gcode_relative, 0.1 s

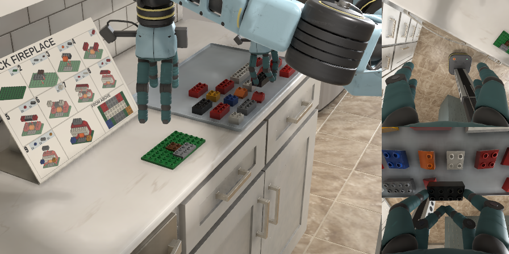R 238 -458 983, -16 8 -98, -44 -90 0, 58, tips 19 -36 131, 19 38 131, -19 5 132, -19 -5 132. L 451 289 1275, 0 0 -100, 0 -100 0, 112, tips 19 66 131, 19 -66 131, -19 -66 131, -19 66 131. Base. Camera 315 1206 1726, 8 -87 -48, -100 -8 -1

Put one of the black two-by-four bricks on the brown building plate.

T1 G91 G1 X17.0 Y21.4 Z3.2 A0.0 B0.0 C0.0 S43.3
T2 G91 G1 X0.3 Y0.3 Z-0.2
